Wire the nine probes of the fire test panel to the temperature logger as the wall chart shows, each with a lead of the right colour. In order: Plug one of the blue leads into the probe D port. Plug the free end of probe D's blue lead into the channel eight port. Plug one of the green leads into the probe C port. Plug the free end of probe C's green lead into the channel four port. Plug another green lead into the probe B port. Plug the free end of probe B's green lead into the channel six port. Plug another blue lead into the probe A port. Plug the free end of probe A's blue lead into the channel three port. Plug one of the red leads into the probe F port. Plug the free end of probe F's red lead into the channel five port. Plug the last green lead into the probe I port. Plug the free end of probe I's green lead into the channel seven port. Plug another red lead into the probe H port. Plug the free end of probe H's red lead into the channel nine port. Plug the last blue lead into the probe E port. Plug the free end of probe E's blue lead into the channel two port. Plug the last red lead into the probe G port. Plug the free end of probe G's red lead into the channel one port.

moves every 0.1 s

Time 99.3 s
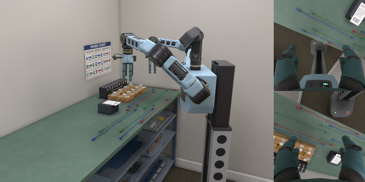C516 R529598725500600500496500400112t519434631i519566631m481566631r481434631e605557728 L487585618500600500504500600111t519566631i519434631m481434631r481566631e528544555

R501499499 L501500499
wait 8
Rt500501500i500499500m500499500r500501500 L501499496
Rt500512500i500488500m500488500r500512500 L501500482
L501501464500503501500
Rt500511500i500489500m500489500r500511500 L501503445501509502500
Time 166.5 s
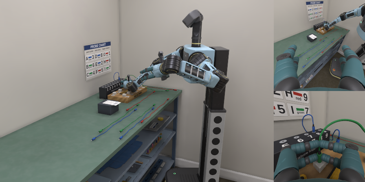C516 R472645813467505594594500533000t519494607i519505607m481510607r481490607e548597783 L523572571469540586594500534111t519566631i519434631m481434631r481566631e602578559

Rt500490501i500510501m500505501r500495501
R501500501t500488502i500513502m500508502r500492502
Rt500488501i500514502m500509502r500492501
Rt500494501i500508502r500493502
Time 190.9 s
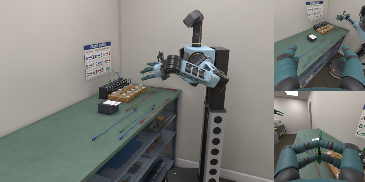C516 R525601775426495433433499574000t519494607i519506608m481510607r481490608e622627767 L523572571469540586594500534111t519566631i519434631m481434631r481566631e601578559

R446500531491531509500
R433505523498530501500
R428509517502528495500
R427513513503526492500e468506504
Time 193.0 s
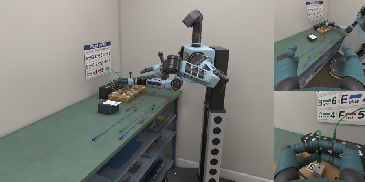C516 R459638787400506492492500600000t519494607i519506608m481510607r481490608e584633760 L523572571469540586594500534111t519566631i519434631m481434631r481566631e602578559

R501502500
R501504500
R501505500
R501506500
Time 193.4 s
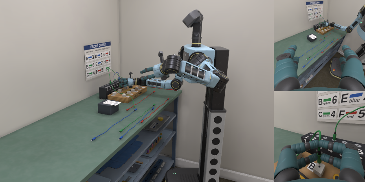C516 R459639787400506492492500600000t519494607i519506608m481510607r481490608e584633760 L523572571469540586594500534111t519566631i519434631m481434631r481566631e602578559

R501506501
R501506501
R501506501
R501506501
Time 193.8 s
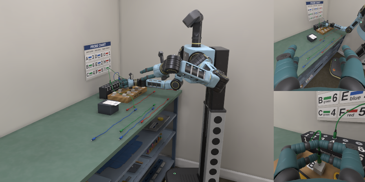C516 R459641786400506492492500600000t519494607i519506608m481510607r481490608e583633759 L523572571469540586594500534111t519566631i519434631m481434631r481566631e602578559

R501507501
R501508501
R501509501
R501509501
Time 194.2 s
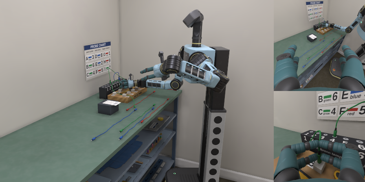C516 R459643787400505492492500600000t519494607i519506608m481510607r481490608e582633759 L523572571469540586594500534111t519566631i519434631m481434631r481566631e602578559

R501510501
R501511501
R500511501
R500508501499500500500
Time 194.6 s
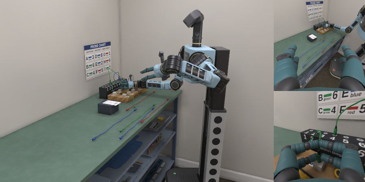C516 R459645787400505492492500600000t519494607i519506608m481510607r481490608e582633758 L523572571469540586594500534111t519566631i519434631m481434631r481566631e602578559

R500505501
R500503501
R500501501
R500500501
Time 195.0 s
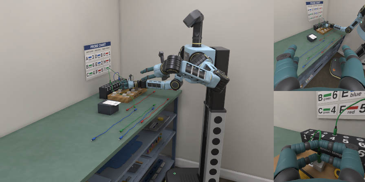C516 R459644787400506492492500600000t519494607i519506608m481510607r481490608e582633758 L523572571469540586594500534111t519566631i519434631m481434631r481566631e602578559

R500499500
hold
hold
hold
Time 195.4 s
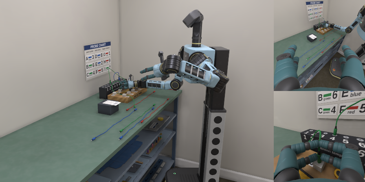C516 R459644787400506492492500600000t519494607i519506608m481510607r481490608e583633758 L523572571469540586594500534111t519566631i519434631m481434631r481566631e601578559

Rm500486489
R500500501t500506495i500490491m500489492r500511491
Rt500497499i500501497m500498497r500502497
Rt500489501i500511501m500507501r500494501
Rt500487502i500513502m500509502r500492502
Rt500488502i500514502m500509502r500492501
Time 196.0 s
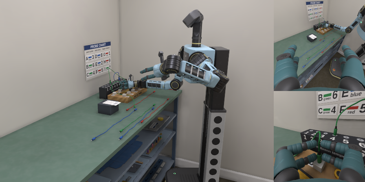C516 R459644786400506492492500600011t519486608i519513608m481514608r481486608e582633758 L523572571469540586594500534111t519566631i519434631m481434631r481566631e602578559

R501500501t500495501i500507501m500506502r500495501
Rt500499500i500502500m500502500r500498500
hold
R507498501m500499500
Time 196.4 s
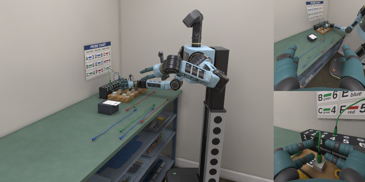C516 R459644786400506492492500600022t519481609i519519609m481519609r481481609e582633758 L523572571469540586594500534111t519566631i519434631m481434631r481566631e602578559

R512495501
R517489500
R518484498
R514476487508495502500
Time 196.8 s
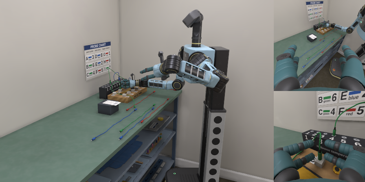C516 R463642786400506493493500600022t519481609i519519609m481519609r481481609e588634759 L523572571469540586594500534111t519566631i519434631m481434631r481566631e602578559

R509469474517490503500
R508464466529485505500
R510462466537482507500
R515464473543481510500
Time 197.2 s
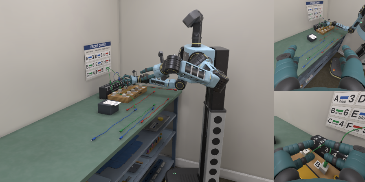C516 R466631776402505481480473594022t519481609i519519609m481519609r481481609e593633762 L523572571469540586594500534111t519566631i519434631m481434631r481566631e602578559

R519468481545481512500
R522472487545481514500
R523474490545481516500
R523477490544480518500
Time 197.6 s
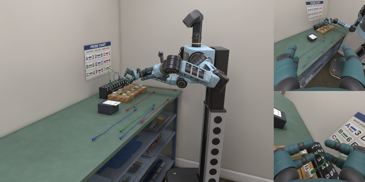C516 R473621770407506463471427562022t519481609i519519609m481519609r481481609e597631771 L523572571469540586594500534111t519566631i519434631m481434631r481566631e602578559

R523479488543480520500
R521482485542479521500
R520486480541478521500
R518490475539476521500
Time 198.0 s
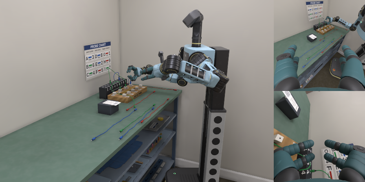C516 R480615765416508446482402512022t519481609i519519609m481519609r481481609e598628776 L523572571469540586594500534111t519566631i519434631m481434631r481566631e602578559

R517495469538474522500
R514501463537472521500
R512506457537470521500
R510511452536469519500
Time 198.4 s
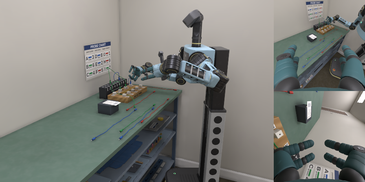C516 R485614754430516430506404473022t519481609i519519609m481519609r481481609e595626780 L523572571469540586594500534111t519566631i519434631m481434631r481566631e602578559

R510515449535467518500
R509519447534466517500
R509522446534465515500
R509524447534465514500
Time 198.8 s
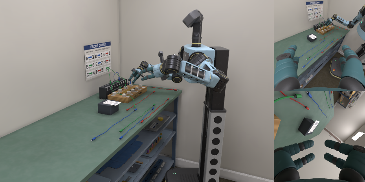C516 R489621734457538418545429445022t519481609i519519609m481519609r481481609e586623784 L523572571469541586594500534111t519566631i519434631m481434631r481566631e602578559

R509525450535464512500
R508525455536465511500
R508525460536465511500
R508524466537466510500
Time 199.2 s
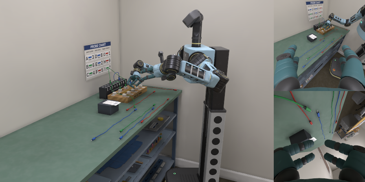C516 R492630717483566427575461447022t519481609i519519609m481519609r481481609e570618783 L523572571469541586594500534111t519566631i519434631m481434631r481566631e602578559

R507522472537466510500
R506520479538467509500
R505520486538467509500
R505521494537468508500
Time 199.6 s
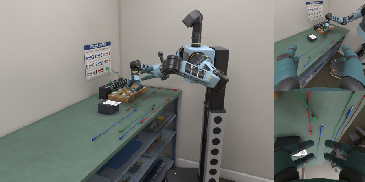C516 R495639709497591458595489471022t519481609i519519609m481519609r481481609e555611777 L523572571469541586594500534111t519566631i519434631m481434631r481566631e602578559

R504523500536468507500
R504527505531471504500
R504529507524476502500
R503528506515484501500
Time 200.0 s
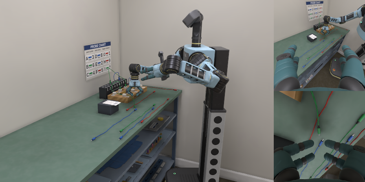C516 R496648711500600493600500504022t519481609i519519609m481519609r481481609e547607770 L523572571469540586594500534111t519566631i519434631m481434631r481566631e602578559

R502524504
R501516502
R501509501
R501503500500500500500
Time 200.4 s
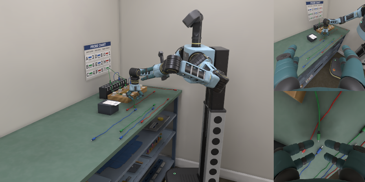C516 R496655712500600500599500511022t519481609i519519609m481519609r481481609e547608769 L523572571469540586594500534111t519566631i519434631m481434631r481566631e602578559

hold
hold
R501499501
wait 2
R501499502
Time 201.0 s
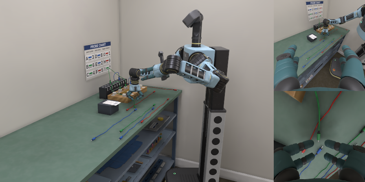C516 R496655711500600500599500511022t519481609i519519609m481519609r481481609e547608769 L523572571469540586594500534111t519566631i519434631m481434631r481566631e602578559

hold
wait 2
R500506507506501501500t500505500i500495500m500495500r500505500
R499514513512502501500
R498524520519504501500t500505500i500495500m500495500r500505500
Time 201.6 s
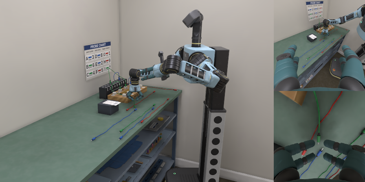C516 R496657713499600505600500510015t519484609i519516609m481516609r481484609e546607768 L523572571469540586594500534111t519566631i519434631m481434631r481566631e602578559

R498529522521505501500t500501500i500499500m500499500r500501500
R499529517517504501500t500503499i500496498m500496498r500504498
R500525510t500501500i500499500m500499500r500501500
R501521505t500503498i500496497m500495497r500504497
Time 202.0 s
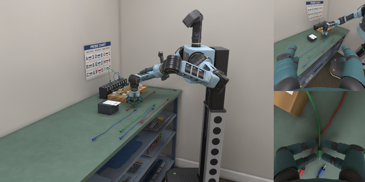C516 R495666720499597525600499505009t519487609i519513608m481512608r481487608e545608764 L523572571469541586594500534111t519566631i519434631m481434631r481566631e602578559

R502517502t500500501i500501501m500500501r500500501
Rt500502499i500497499m500497499r500503499
R501505501t500499501i500501501m500501501r500499501
Rt500500501i500500501m500501501r500500501
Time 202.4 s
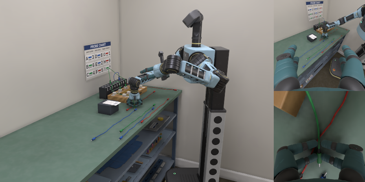C516 R495670720499597526600500505007t519489608i519511608m481511608r481488608e546609763 L523572571469540586594500534111t519566631i519434631m481434631r481566631e602578559

Rm500501502r500500502
R501501501m500501502
Rr500500502
R501502501t500505499i500495500m500501501r500499501
R501503501t500505500
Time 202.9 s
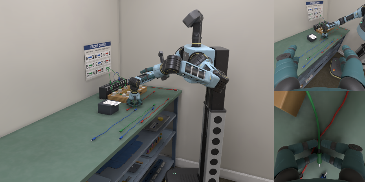C516 R495670720499597525600500505004t519490609i519510609m481512608r481488608e546609763 L523572571469540586594500534111t519566631i519434631m481434631r481566631e602578559

Rt500505500
R501503501t500504500i500495500
Rt500501499i500499499m500498500r500502500
Rt500503496i500494495m500493497r500507497
R501502501t500501498i500498497m500497499r500503499
R501501501t500500499i500500499m500499500r500501500
R503499500
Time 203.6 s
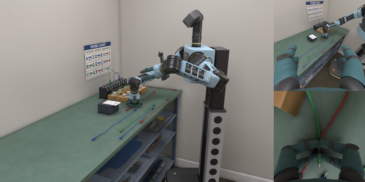C516 R495671720499597525600500505000t519493608i519507608m481511607r481489607e546609763 L523572571469540586594500534111t519566631i519434631m481434631r481566631e602578559

R506497499
R510496497
R514497494t500502499i500497498m500496498r500504498
R515499494t500506496i500491493m500490493r500510493
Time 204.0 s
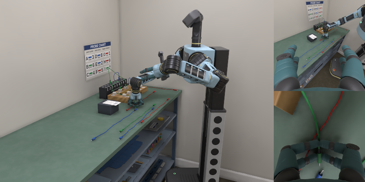C516 R497670719499597525600500505000t519493608i519507608m481511608r481488608e546610764 L523572571469540586594500534111t519566631i519434631m481434631r481566631e602578559

R513503495t500509492i500486488m500485488r500515488
R508504497t500506495i500490492m500489492r500511492
Rt500503498i500495497m500494497r500506497
Rt500499501i500500501m500499500r500502500
Rt500498501i500502501m500500501r500500501
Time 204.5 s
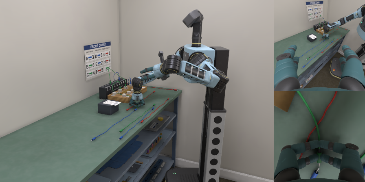C516 R500670717499597525600500505000t519494608i519506608m481509607r481490607e547611764 L523572571469540586594500534111t519566631i519434631m481434631r481566631e602578559

hold
R502503500r500501501
R501500501500500500500t500501499i500498498m500498500r500503500
hold
hold
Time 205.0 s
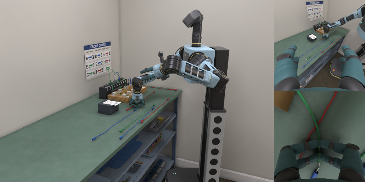C516 R500670717499597525600500505000t519493608i519507607m481509607r481490607e547611764 L523572571469540586594500534111t519566631i519434631m481434631r481566631e602578559

Rt500501499i500498499
R501500501500500500500
hold
Rt500502500
hold
R501500501r500502499
hold
Rt500501499
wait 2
Rt500500499i500499499
Rt500498500i500502500m500499500r500501500
Rt500495501i500505501m500502501r500499501
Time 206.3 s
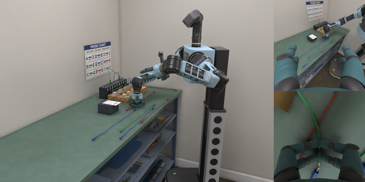C516 R500670717499597525600500505000t519493608i519507607m481509608r481490607e547610764 L523572571469540586594500534111t519566631i519434631m481434631r481566631e602578559

Rt500494501i500506501r500498501
R501500501i500505502m500503502r500498502
Rr500498502
R501502501498500500500i500501501
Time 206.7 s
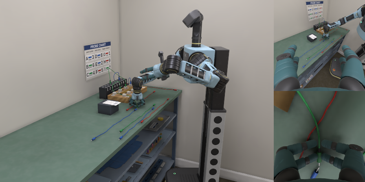C516 R500670717499597525600500505009t519487609i519512609m481512609r481489608e547610764 L523572571469540586594500534111t519566631i519434631m481434631r481566631e602578559

R502505500495499500500t500501500i500499500
R503508500490499500500i500499500m500500499
R503508500486499500500
R503508501485500499500
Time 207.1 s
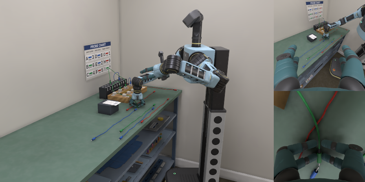C516 R500671717499599515600500506008t519488609i519512609m481512608r481488608e549611767 L523572571469540586594500534111t519566631i519434631m481434631r481566631e602578559

R503508501486500499500m500500501
R502507501489500499500r500500503
R502506501m500500502
hold
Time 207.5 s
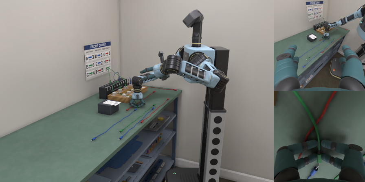C516 R500672716500600501600500505007t519488608i519511608m481512608r481488608e552612772 L523572571469540586594500534111t519566631i519434631m481434631r481566631e602578559

Rm500500502
Rt500500501i500501501r500500503
Rm500501502
Rt500504501i500496501r500499502
R502507501m500501501r500499501
Rt500505501i500495501
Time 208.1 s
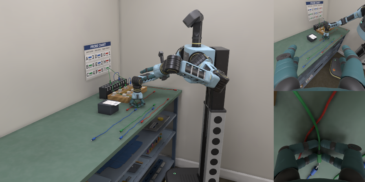C516 R500672716500600501600500506002t519491609i519509609m481512608r481488608e553612772 L523572571469540586594500534111t519566631i519434631m481434631r481566631e602578559

R502508501t500505501i500495501
Rt500500501i500500501m500500501r500500501
Rt500503497i500494496m500494497r500506497
Rt500507494i500488491m500488492r500512492
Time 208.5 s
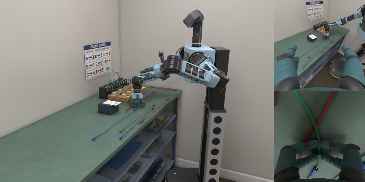C516 R500672716500600501600500506000t519492609i519508609m481512608r481488608e552612772 L523572571469540586594500534111t519566631i519434631m481434631r481566631e602578559

R502507501t500511491i500484486m500484487r500516487
R502504501i500485488m500485489r500515489
R502499501t500510493
R502494501
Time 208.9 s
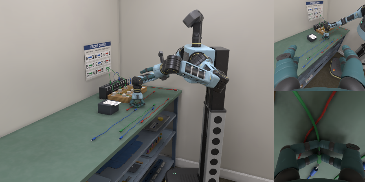C516 R500672716500600501600500506000t519494607i519506606m481510606r481489606e552612772 L523572571469540586594500534111t519566631i519434631m481434631r481566631e602578559

R502488501t500508494
R501483501
R501479501
R501476501
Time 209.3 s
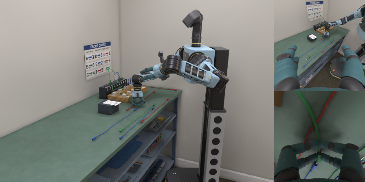C516 R501667716500600501600500506000t519494607i519506606m481510607r481489607e552611773 L523572571469540586594500534111t519566631i519434631m481434631r481566631e602578559

R501470501i500487490
R500465501
R501468501
R501475501
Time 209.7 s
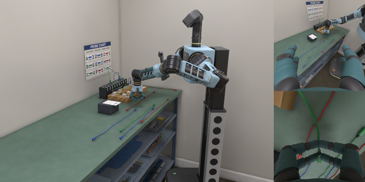C516 R500657716499600501600500506000t519494607i519505607m481510607r481489607e550608774 L523572571469540586594500534111t519566631i519434631m481434631r481566631e602578559

R502485501
hold
hold
hold
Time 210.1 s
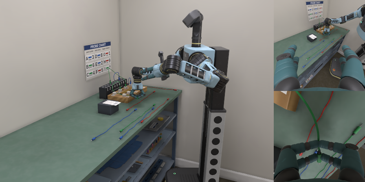C516 R501653716500600501600500506000t519494607i519505607m481510607r481489607e549607774 L523572571469540586594500534111t519566631i519434631m481434631r481566631e602578559

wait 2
Rt500509493
R500500500
hold
Ri500487489
R501500501r500515489
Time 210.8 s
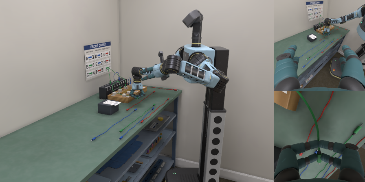C516 R500653716500600501600500506000t519494607i519505607m481510607r481489607e549607774 L523572571469540586594500534111t519566631i519434631m481434631r481566631e602578559

hold
hold
Rr500515488
R501497501
